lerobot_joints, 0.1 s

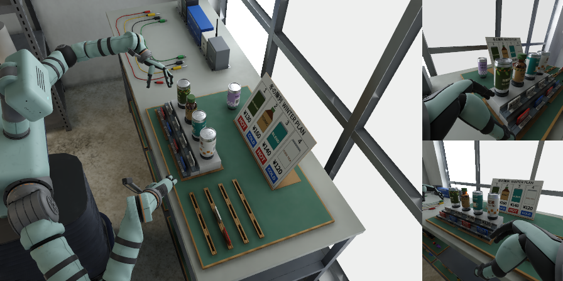R joints 27 66 5 135 99 -74 79, 452 -183 117, -7 66 -74, 99 13 2, 55, tips 12 5 105, 18 73 105, 3 73 105. L joints 48 73 -16 92 131 -70 36, 579 272 115, -18 -68 -71, -97 26 0, 74, tips 13 5 105, 18 -80 107, 4 -84 106. Torso joints 131. Base. Camera 357 -796 1089, 25 58 -78, 93 -35 4
{"right_j1.pos": 26.5, "right_j2.pos": 65.7, "right_j3.pos": 4.9, "right_j4.pos": 135.3, "right_j5.pos": 99.4, "right_j6.pos": -74.0, "right_j7.pos": 79.1, "right_grip.pos": 69, "right_thumb_x.pos": 12.2, "right_thumb_y.pos": 5.5, "right_thumb_z.pos": 104.5, "right_index_x.pos": 18.0, "right_index_y.pos": 73.4, "right_index_z.pos": 105.2, "right_middle_x.pos": 3.3, "right_middle_y.pos": 73.4, "right_middle_z.pos": 105.1, "left_j1.pos": 47.6, "left_j2.pos": 72.9, "left_j3.pos": -16.3, "left_j4.pos": 92.4, "left_j5.pos": 131.1, "left_j6.pos": -69.8, "left_j7.pos": 35.8, "left_grip.pos": 92, "left_thumb_x.pos": 12.9, "left_thumb_y.pos": 5.1, "left_thumb_z.pos": 104.7, "left_index_x.pos": 17.6, "left_index_y.pos": -79.9, "left_index_z.pos": 106.9, "left_middle_x.pos": 3.5, "left_middle_y.pos": -83.8, "left_middle_z.pos": 105.5, "t1.pos": 131.4, "forward.pos": 0.0, "left.pos": 0.0, "turn_left.pos": 0.0}

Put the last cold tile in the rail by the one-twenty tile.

{"right_j1.pos": 26.5, "right_j2.pos": 66.6, "right_j3.pos": 5.5, "right_j4.pos": 133.2, "right_j5.pos": 102.5, "right_j6.pos": -74.4, "right_j7.pos": 77.0, "right_grip.pos": 69, "right_thumb_x.pos": 12.4, "right_thumb_y.pos": 5.7, "right_thumb_z.pos": 104.6, "right_index_x.pos": 17.9, "right_index_y.pos": 73.9, "right_index_z.pos": 105.1, "right_middle_x.pos": 3.3, "right_middle_y.pos": 74.1, "right_middle_z.pos": 105.0, "left_j1.pos": 47.5, "left_j2.pos": 72.9, "left_j3.pos": -16.3, "left_j4.pos": 92.4, "left_j5.pos": 131.0, "left_j6.pos": -69.8, "left_j7.pos": 35.8, "left_grip.pos": 93, "left_thumb_x.pos": 13.0, "left_thumb_y.pos": 5.2, "left_thumb_z.pos": 104.7, "left_index_x.pos": 17.9, "left_index_y.pos": -83.9, "left_index_z.pos": 105.7, "left_middle_x.pos": 3.6, "left_middle_y.pos": -84.0, "left_middle_z.pos": 105.5, "t1.pos": 132.2, "forward.pos": 0.0, "left.pos": 0.0, "turn_left.pos": 0.0}
